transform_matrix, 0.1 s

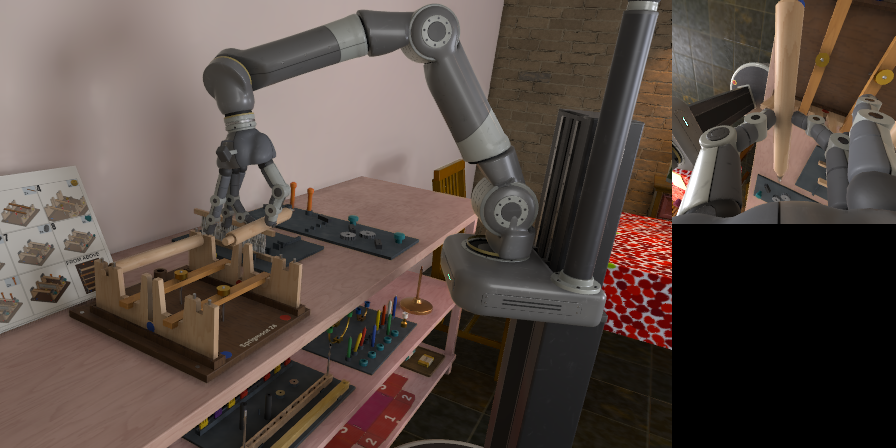R 564 125 219, -27 12 -96, 92 -26 -29, 18, tips 0 -22 175, 30 103 174, 0 19 177, -30 99 175. Base. Camera 374 1137 543, 4 -95 -30, -99 -6 9
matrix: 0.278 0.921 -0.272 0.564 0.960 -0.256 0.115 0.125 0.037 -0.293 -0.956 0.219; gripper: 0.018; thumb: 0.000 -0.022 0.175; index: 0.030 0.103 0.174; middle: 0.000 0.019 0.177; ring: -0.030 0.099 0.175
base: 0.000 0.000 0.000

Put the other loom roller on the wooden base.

matrix: 0.366 0.884 -0.290 0.566 0.930 -0.341 0.133 0.176 0.019 -0.319 -0.948 0.206; gripper: 0.003; thumb: 0.000 0.004 0.163; index: 0.030 0.108 0.170; middle: 0.000 -0.023 0.154
